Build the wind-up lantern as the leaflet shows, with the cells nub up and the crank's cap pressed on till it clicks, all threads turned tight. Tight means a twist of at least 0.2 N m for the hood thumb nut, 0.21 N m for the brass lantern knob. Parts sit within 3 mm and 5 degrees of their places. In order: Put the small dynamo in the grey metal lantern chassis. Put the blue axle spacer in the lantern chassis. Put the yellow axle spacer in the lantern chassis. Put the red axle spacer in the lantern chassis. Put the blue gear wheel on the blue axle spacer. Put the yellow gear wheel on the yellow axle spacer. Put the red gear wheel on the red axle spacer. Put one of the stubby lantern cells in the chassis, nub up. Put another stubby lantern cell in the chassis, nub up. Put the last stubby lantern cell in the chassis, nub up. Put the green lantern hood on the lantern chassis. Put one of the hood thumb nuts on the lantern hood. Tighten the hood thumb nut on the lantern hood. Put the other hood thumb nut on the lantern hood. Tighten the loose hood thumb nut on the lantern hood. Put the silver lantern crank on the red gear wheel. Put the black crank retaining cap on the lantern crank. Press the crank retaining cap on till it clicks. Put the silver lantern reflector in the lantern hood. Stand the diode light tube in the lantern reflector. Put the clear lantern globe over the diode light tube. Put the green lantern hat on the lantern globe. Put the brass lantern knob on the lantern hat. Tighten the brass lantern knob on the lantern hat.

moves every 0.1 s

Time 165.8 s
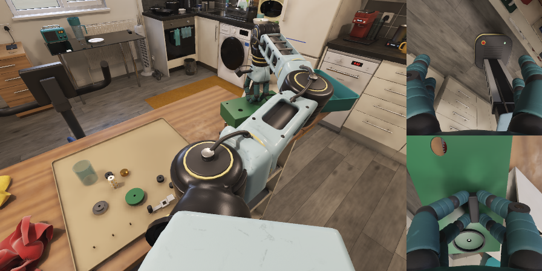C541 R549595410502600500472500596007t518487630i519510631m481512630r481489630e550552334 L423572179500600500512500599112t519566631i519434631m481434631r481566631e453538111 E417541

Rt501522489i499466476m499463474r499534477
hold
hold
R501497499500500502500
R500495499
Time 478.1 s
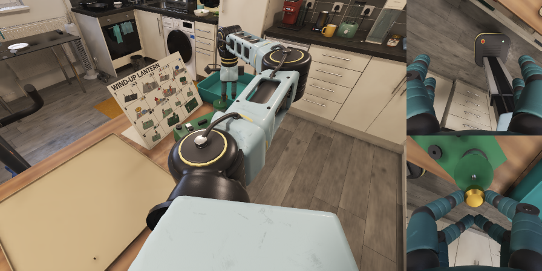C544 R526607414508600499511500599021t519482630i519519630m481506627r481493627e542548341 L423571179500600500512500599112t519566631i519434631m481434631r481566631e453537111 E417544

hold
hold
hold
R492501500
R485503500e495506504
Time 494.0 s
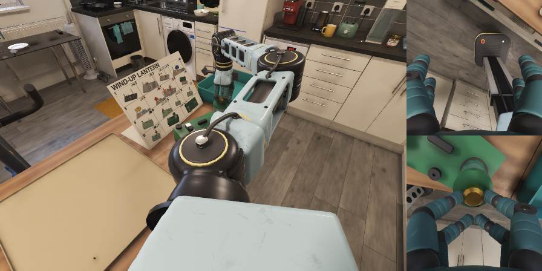C544 R522610413508600496549500587021t518481631i519518631m481506627r481494626e540550342 L423571179500600500512500599112t519566631i519434631m481434631r481566631e453537112 E417544

R491498491500579501500t501521492i500471486m500485492r500515492e501501499
R489498494500580501500t500521492
R488498496500580501500i500472486
R488498499500579500500e499500501
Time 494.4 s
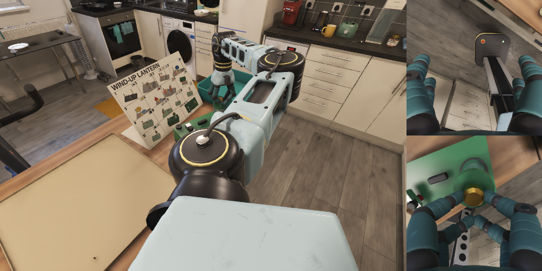C544 R519611410503600492596500529020t518481631i519518631m481505626r481495626e540550342 L423571179500600500512500599112t519566631i519434631m481434631r481566631e453537112 E417544

R489498502500579500500e500502500
R489498505500579500500
R491498507501579500500
R493498509501579500500
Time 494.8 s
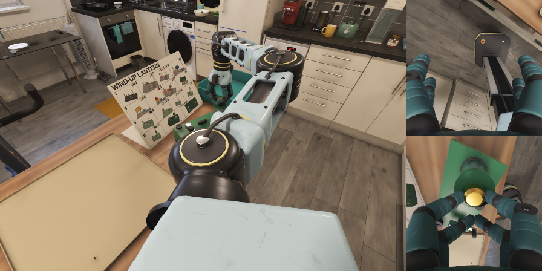C544 R515610411495600493577499436020t518482630i519518631m481505626r481495626e540550343 L423571179500600500512500599112t519566631i519434631m481434631r481566631e453537112 E417544

R495498510501579501500e501497500
R498498511501580501500e501497500
R500498511501580501500e501496500
R503498511500579500500e499495500
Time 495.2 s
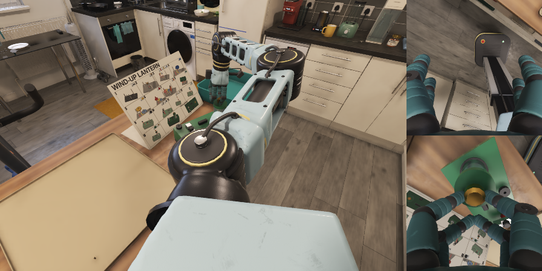C544 R513611415491600500500500400020t518483630i519519631m481505626r481495626e540549342 L423571179500600500512500599112t519566631i519434631m481434631r481566631e453537112 E417544

R505498510500579500500e499494500
R507498509500579500500e499493499
R509497507501579500500e500492499
R511498505501579500500e499490499
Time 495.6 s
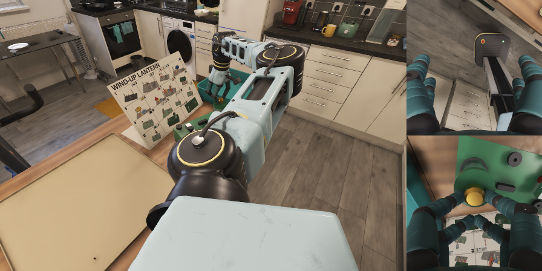C544 R515611418494600506424500436020t518483630i519519631m481505626r481495626e540547342 L423571179500600500512500599112t519566631i519434631m481434631r481566631e453537111 E417544

R512498503500579500500e497491500
R512498500500579500500e496492502
R512498498500579500500
R511498495500579500500
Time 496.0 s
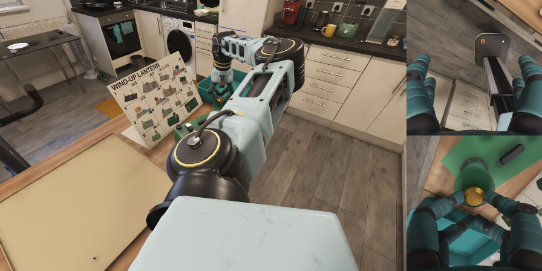C544 R518611419501600508401500517020t518482630i519518631m481505626r481495626e539544342 L423571179500600500512500599112t519566631i519434631m481434631r481566631e453537111 E417544

R510498493500575500500t500514495i500476490m500489495r500511495
R507498494500554500500t500505498i500492497m500496498r500504498
R503498496500526500500t500499500i500501500m500501500r500499500
R498498499500486500500t500497500i500503500m500503500r500497500e502504500
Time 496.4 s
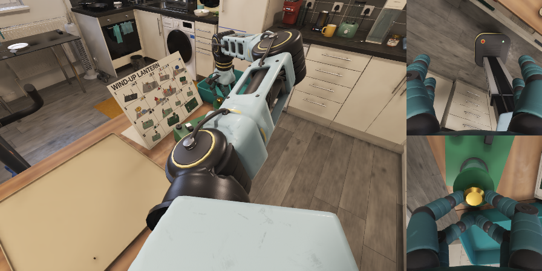C544 R521610418506600506431500572022t518481631i519519631m481506627r481494627e538541342 L423571179500600500512500599112t519566631i519434631m481434631r481566631e453537112 E417544

R493499500500455500500t500496500i500505500m500505500r500495500
R491499499500433500500t500494499i500506499m500512502r500488502
R491499497500425500500t500494500i500504500m500513503r500486503e509508495
R492499496500422500500t500498500i500502500m500512503r500488503e508510497
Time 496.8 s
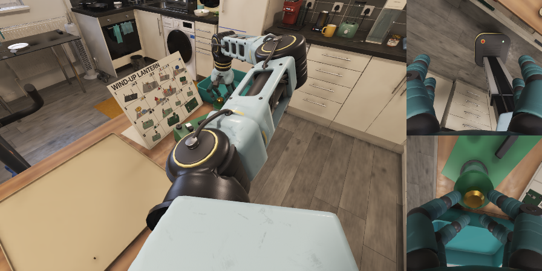C544 R519610418503600508406500535033t518475630i519525631m481514628r481486628e540543341 L423571179500600500512500599112t519566631i519434631m481434631r481566631e453537112 E417544

R493499496500421500500m500508502r500492502e507512497
R494499496500421500500
R495499495500421500500m500503501r500497501
R495499494501421500500
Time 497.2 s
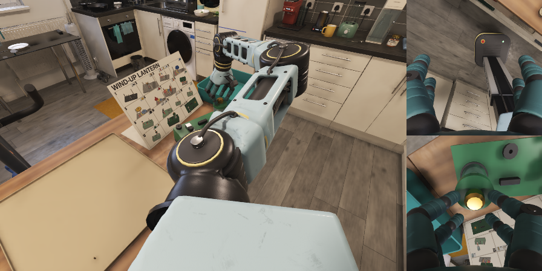C544 R516610417495600506419500442035t518474631i519526631m481524631r481476630e541546341 L423571179500600500512500599112t519566631i519434631m481434631r481566631e453537112 E417544

R497499493501421500500e500510502
R498499493501421500500
R500499492500421500500
R501499492500421500500
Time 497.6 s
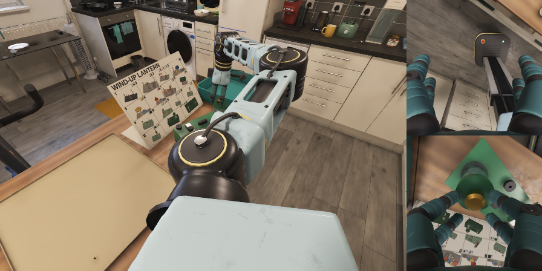C544 R515610415491600501493500400035t518475631i519526631m481525631r481475631e541549342 L423571179500600500512500599112t519566631i519434631m481434631r481566631e453537112 E417544

R502499492500421500500e495506504
R503499493501421500500
R505499494501421500500
R506499495501421500500
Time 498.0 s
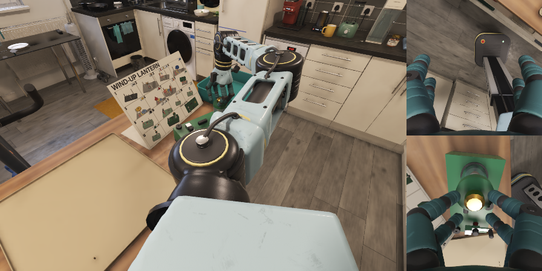C544 R516610413494600494572500430035t518475631i519526631m481525631r481475631e539550343 L423571179500600500512500599112t519566631i519434631m481434631r481566631e453537112 E417544

R507499496500421500500e496502502
R507499497500421500500e497502502
R507499499500421500500e498502501
R507499500500421500500e499500501
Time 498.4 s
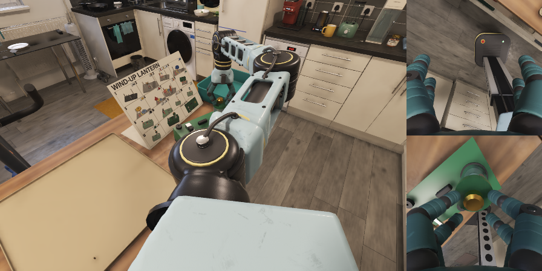C544 R518610412501600491599500510035t518475631i519526631m481525631r481475631e538550343 L423571179500600500512500599112t519566631i519434631m481434631r481566631e453537112 E417544

R507499501500421500500e501501499
R507499502500421500500
R508499503501421500500
R509498505501421500500
